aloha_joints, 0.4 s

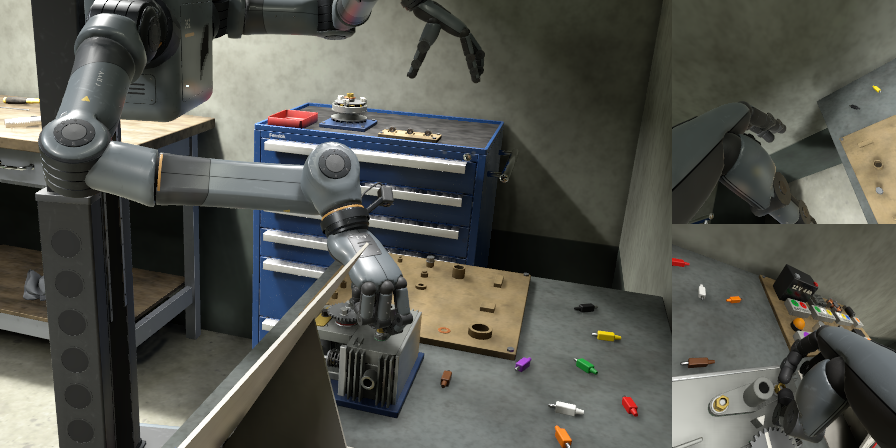R joints -2 60 -9 101 20 -73 78, 519 -541 83, 5 -2 -100, 56 -83 4, 0, tips 17 36 107, 25 56 109, 6 44 64, -13 42 57. L joints 81 39 -57 104 55 -95 74, 606 -11 363, 0 0 -100, -100 0 0, 96, tips 17 13 122, 29 -106 123, 6 -107 125, -18 -107 121. Torso joints 745. Base. Camera 523 -1417 522, -7 95 -32, 99 9 4
[1.406, 0.682, -0.993, 1.808, 0.956, -1.659, 1.285, 1.00, 0.017, 0.013, 0.122, 0.029, -0.106, 0.123, 0.006, -0.107, 0.125, -0.018, -0.107, 0.121, -0.042, 1.042, -0.162, 1.769, 0.347, -1.270, 1.360, 0.00, 0.017, 0.036, 0.107, 0.025, 0.056, 0.109, 0.006, 0.044, 0.064, -0.013, 0.042, 0.057, 0.745, 0.000, 0.000, 0.000]

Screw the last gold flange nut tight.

[1.407, 0.681, -0.993, 1.810, 0.956, -1.661, 1.287, 1.00, 0.017, 0.013, 0.122, 0.029, -0.106, 0.123, 0.006, -0.107, 0.125, -0.018, -0.107, 0.121, 0.163, 0.880, -0.226, 1.627, 0.200, -1.677, 1.725, 0.00, 0.017, 0.035, 0.107, 0.025, 0.057, 0.109, 0.006, 0.045, 0.065, -0.014, 0.041, 0.058, 0.745, 0.000, 0.000, 0.000]
